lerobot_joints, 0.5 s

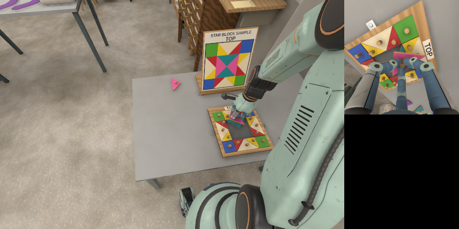R joints 22 25 124 7 25 26, 356 -152 84, 0 0 -100, 58 -82 0, 7, tips 0 -10 146, 11 6 147, -9 5 147. Torso joints 287. Base. Head -8 60. Camera 38 201 722, 49 -7 -87, -14 -99 0
{"j1.pos": 22.3, "j2.pos": 24.9, "j3.pos": 123.8, "j4.pos": 7.1, "j5.pos": 24.9, "j6.pos": 26.1, "grip.pos": 5, "thumb_x.pos": 0.0, "thumb_y.pos": -10.3, "thumb_z.pos": 146.1, "index_x.pos": 11.3, "index_y.pos": 6.3, "index_z.pos": 146.7, "middle_x.pos": -9.4, "middle_y.pos": 5.5, "middle_z.pos": 146.5, "t1.pos": 287.4, "forward.pos": 0.0, "left.pos": 0.0, "turn_left.pos": 0.0, "pan.pos": -8.1, "tilt.pos": 60.0}

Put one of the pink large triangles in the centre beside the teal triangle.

{"j1.pos": 32.0, "j2.pos": 29.1, "j3.pos": 125.5, "j4.pos": 10.6, "j5.pos": 20.0, "j6.pos": 24.3, "grip.pos": 0, "thumb_x.pos": 0.0, "thumb_y.pos": 0.1, "thumb_z.pos": 140.2, "index_x.pos": -3.3, "index_y.pos": -1.9, "index_z.pos": 137.8, "middle_x.pos": 4.7, "middle_y.pos": -2.9, "middle_z.pos": 137.7, "t1.pos": 287.3, "forward.pos": 0.0, "left.pos": -0.1, "turn_left.pos": 0.0, "pan.pos": -8.1, "tilt.pos": 60.0}
